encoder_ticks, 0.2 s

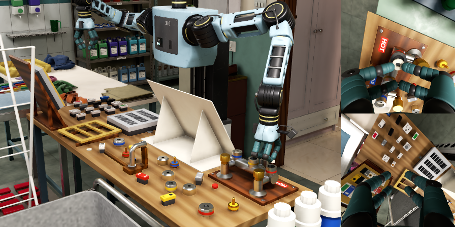R joints 142 100 -117 125 -82 115 74, 320 -399 355, 0 0 -100, -71 71 0, 27, tips 19 -22 131, 19 22 131, -19 22 131, -19 -22 131. L joints 61 127 -110 99 -75 44 -10, 103 626 102, 0 0 -100, 90 44 1, 11, tips 19 13 109, 19 -14 109, -19 -8 106, -19 8 106. Torso joints 844. Base. Camera 1011 1592 684, -47 -83 -31, -87 50 -1
3666,3185,713,3475,1117,3351,2893,27,19,-22,131,19,22,131,-19,22,131,-19,-22,131,2737,3487,795,3179,1190,2553,1930,11,19,13,109,19,-14,109,-19,-8,106,-19,8,106,844,0,0,2048

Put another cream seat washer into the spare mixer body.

3666,3185,713,3474,1117,3351,2893,27,19,-22,131,19,22,131,-19,22,131,-19,-22,131,2740,3478,785,3172,1191,2545,1930,0,19,10,107,19,-8,106,-19,-9,106,-19,9,106,844,0,0,2048
